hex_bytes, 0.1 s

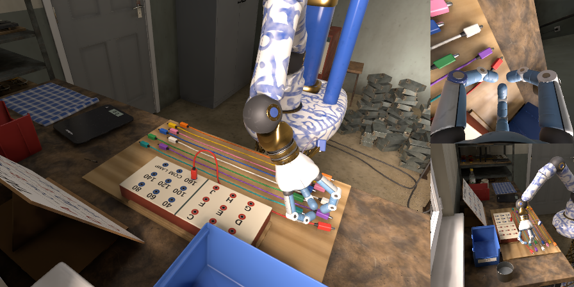R 234 457 401, 54 80 -26, -1 -30 -95, 17, tips 0 -16 132, 14 8 133, -14 8 133. Base. Camera 521, 2 58 82, 100 -3 0

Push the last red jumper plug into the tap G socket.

7F67C787D83B8227A6E1D800800800800800800800800800800800800
